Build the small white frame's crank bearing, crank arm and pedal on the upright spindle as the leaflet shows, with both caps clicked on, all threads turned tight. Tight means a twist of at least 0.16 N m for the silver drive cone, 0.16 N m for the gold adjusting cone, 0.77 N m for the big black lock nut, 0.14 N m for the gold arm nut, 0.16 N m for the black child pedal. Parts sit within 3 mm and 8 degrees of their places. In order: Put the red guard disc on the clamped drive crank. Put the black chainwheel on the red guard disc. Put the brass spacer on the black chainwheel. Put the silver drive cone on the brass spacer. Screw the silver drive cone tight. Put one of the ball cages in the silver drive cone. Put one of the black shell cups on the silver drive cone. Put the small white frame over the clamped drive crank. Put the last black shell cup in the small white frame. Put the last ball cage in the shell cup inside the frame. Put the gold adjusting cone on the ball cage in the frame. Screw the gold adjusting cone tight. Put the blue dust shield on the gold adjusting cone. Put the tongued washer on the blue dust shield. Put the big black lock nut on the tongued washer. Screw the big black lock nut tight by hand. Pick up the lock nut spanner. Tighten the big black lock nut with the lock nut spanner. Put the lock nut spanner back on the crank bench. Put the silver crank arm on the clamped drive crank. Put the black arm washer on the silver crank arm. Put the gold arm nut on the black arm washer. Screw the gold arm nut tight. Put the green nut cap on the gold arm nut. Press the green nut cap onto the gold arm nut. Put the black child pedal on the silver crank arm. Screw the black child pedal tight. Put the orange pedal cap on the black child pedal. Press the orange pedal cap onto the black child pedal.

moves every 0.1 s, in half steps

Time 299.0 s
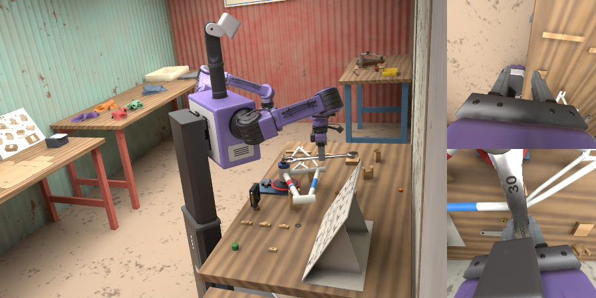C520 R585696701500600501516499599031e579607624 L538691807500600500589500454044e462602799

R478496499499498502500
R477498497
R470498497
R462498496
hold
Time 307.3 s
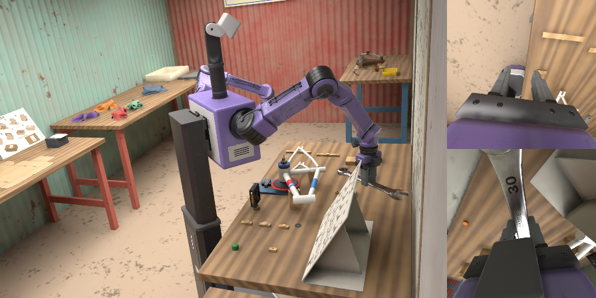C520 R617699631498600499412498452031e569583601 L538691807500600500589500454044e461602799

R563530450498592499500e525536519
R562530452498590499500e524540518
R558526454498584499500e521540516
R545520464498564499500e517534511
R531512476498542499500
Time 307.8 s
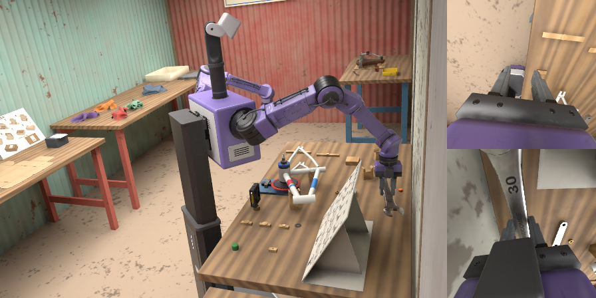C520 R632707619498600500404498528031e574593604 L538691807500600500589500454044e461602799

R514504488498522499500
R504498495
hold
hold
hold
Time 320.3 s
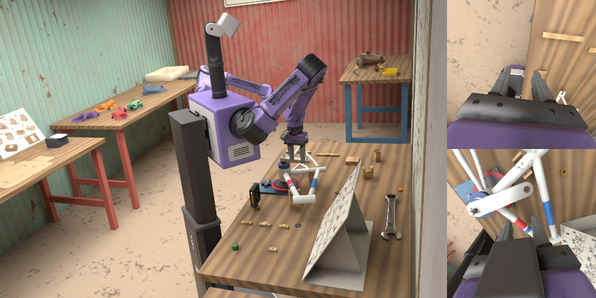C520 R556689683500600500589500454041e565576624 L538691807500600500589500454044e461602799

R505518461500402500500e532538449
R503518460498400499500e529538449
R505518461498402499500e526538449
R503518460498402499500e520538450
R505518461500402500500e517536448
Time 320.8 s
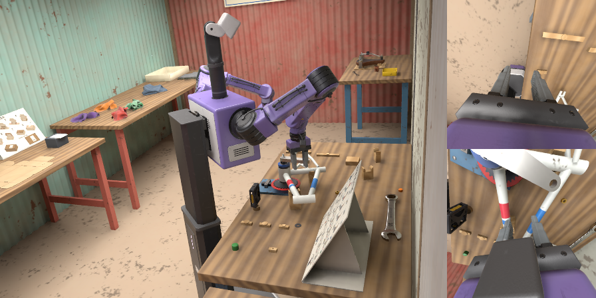C520 R556693674500600500595500532041e571585611 L538691807500600500589500454044e461602799

R505518461500400500500e514534445
R506516459500400500500e510534447
R503516460498402499500e508534450
R504516462498406499500e504532452
R503516470498420499500
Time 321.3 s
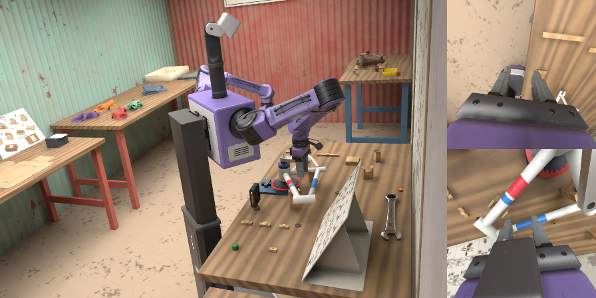C520 R557696666500600500551500586041e573593599 L538691807500600500589500454044e462602799

R503510477500440500500
R501506486500464500500
R500502493500482500500
hold
hold
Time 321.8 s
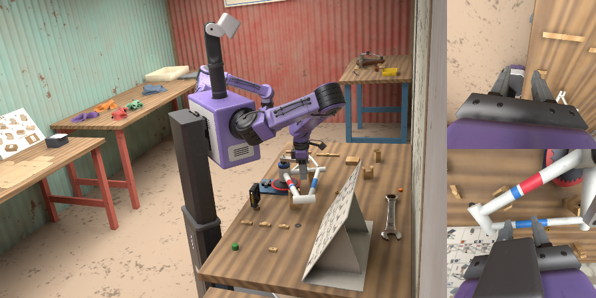C520 R558698663500600500523500597041e573596595 L538691807500600500589500454044e461602799

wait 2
B500500499
B497500490
B492500473
R500500497 L500498497 B488501454
L500496493 B485501441
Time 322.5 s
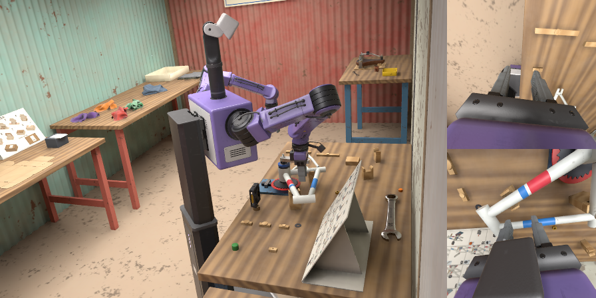C520 R555698656500600499530501595041e565595587 L545692801500600500585500448044e468602798

R498500493 B483501437
B484501442
B488501453
B492500471
L501504506
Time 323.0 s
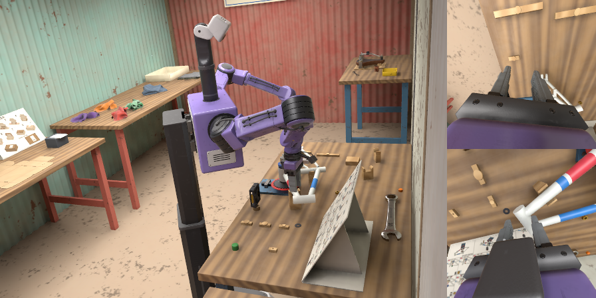C520 R544698637500600500548500588041e542595568 L562691781500600500574501433044e487602794

R504500505 L501502506
hold
hold
hold
hold
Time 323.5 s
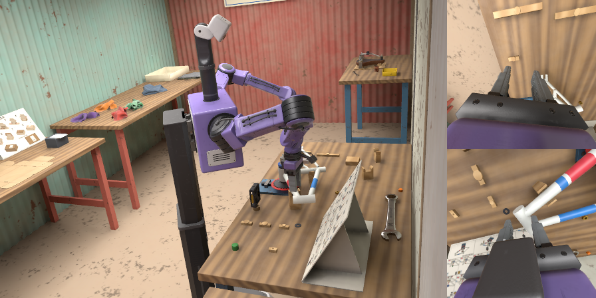C520 R545698637500600500548500588041e542595568 L562691782500600500574500433044e486602794

hold
hold
R499504492500488500500
R496510479500472500500
R494518458500446500500
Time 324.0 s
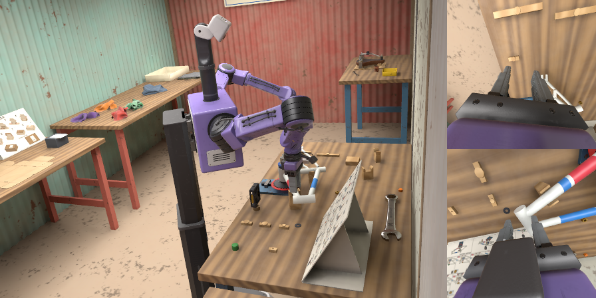C520 R544698637500600500544500590041e541596567 L562691782500600500574500433044e486602794

R491526443500424500500e469534439
R491534436500408500500e463542434
R492542438500402500500e464544442
R492550454500402500500e478540463
R495558471498404499500e496536482
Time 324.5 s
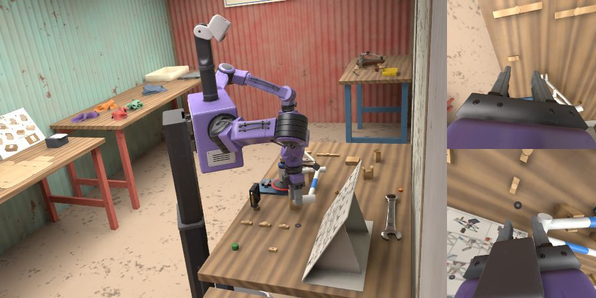C520 R543707623500600500473500596041e534605554 L562691781500600500574500433044e486602794

R498562486498410499500e515532507
R499562494498416499500e522530514
R501550498500436500500
R500536500500456500500
R500518500500478500500
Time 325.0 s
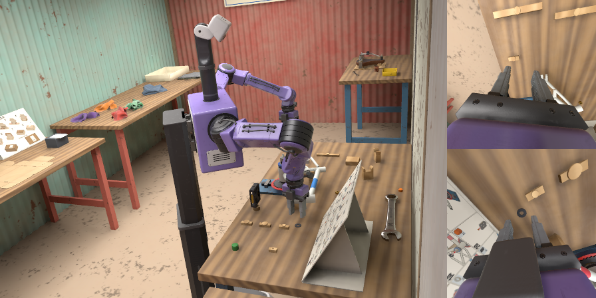C520 R542720621500600500423500564041e538611556 L562691782500600500574500433044e486602794

hold
hold
hold
hold
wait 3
R500506500
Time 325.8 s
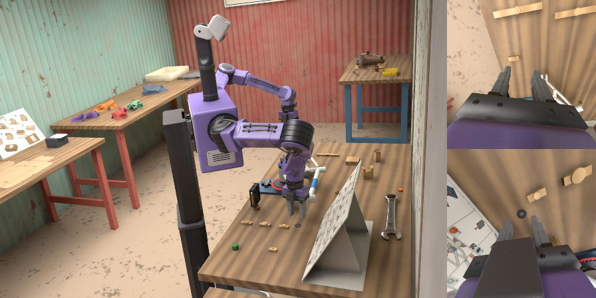C520 R542720621500600500421500562041e539612557 L562691782500600500574500433044e486602794

R500514500
R500526500500498500500
R500536500
R500542500
R500542500
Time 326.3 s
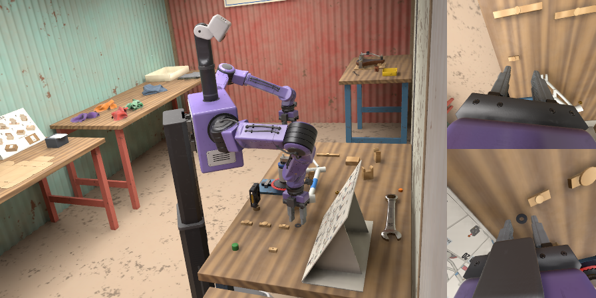C520 R542728621500600500421500561041e541615559 L562691782500600500574500433044e486602794

R500532500e506524505
R498522499
R498512499
hold
R500504500500500500503
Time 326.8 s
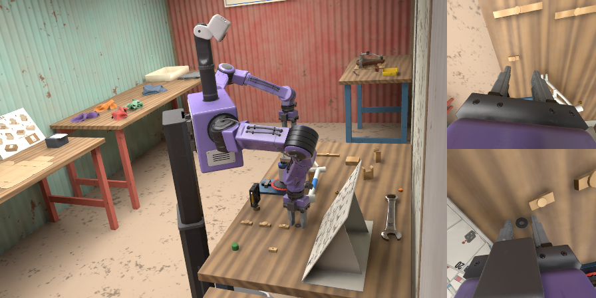C520 R542731621500600500421500561041e542618560 L562691782500600500574500433044e486602794

R500504500500500500460
hold
hold
hold
hold
hold
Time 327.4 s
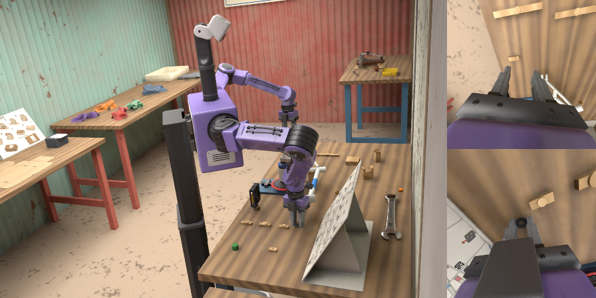C520 R542731621500600500421500561023e542618560 L562691782500600500574500433044e486602794

R498490499
R498474499
R500440500501494498500
R500410500500488500500e469444469
R499384504500480500500e458436466
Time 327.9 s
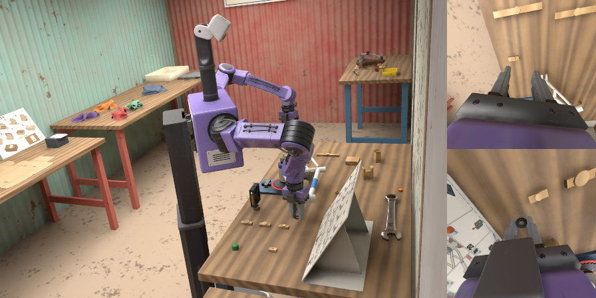C520 R542719621500600501418500557023e539612557 L562691782500600500574500433044e486602794

R499372514499474502500e459434471
R500382540499470502500
R501402568499468502500
R502432602499468502500
R503452628500468500500e567460619
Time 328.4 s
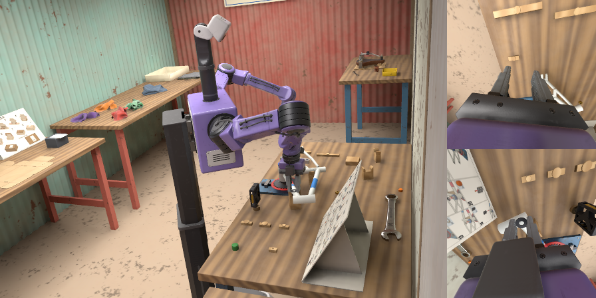C520 R543696635500600500407500536023e538597561 L562691781500600500574501433044e486602794

R501464644500468500500e568474635
R499468650502468501500e557486637
R497468652503468500500e544494634
R499468650503468500500
R499468650503468500500
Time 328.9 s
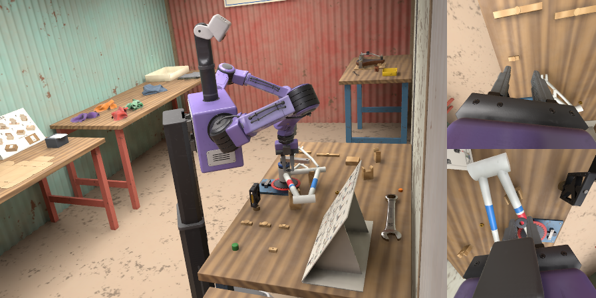C520 R543689669500600499401500511023e551593593 L562691782500600500574500433044e486602794

R501468650502470501500
R501468647502470501500e503520615
R501470637503472500500e497526606
R499476607503478500500
R500484573503484500500
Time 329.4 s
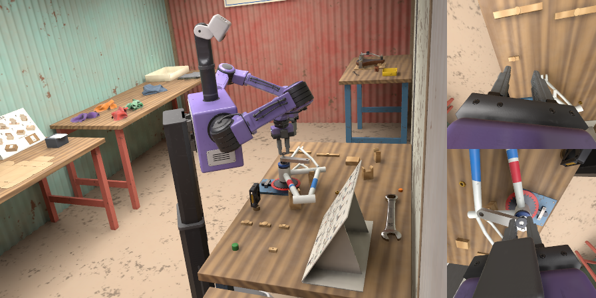C520 R543683697500600499400500491023e551597620 L562691782500600500574500433044e486602794

R502492537
R502498514
hold
hold
hold
R499508512
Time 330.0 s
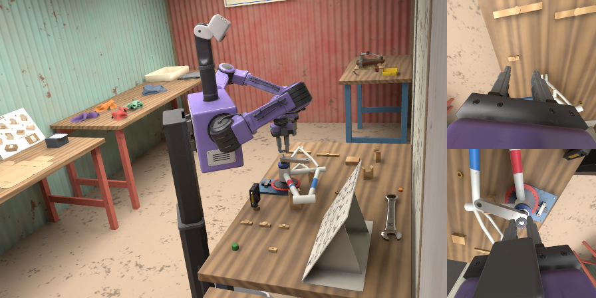C520 R543682702500600500401500487023e550598623 L562691782500600500574500433044e486602794

R497518520
R497520520
R499516512
R500512503
R500510497
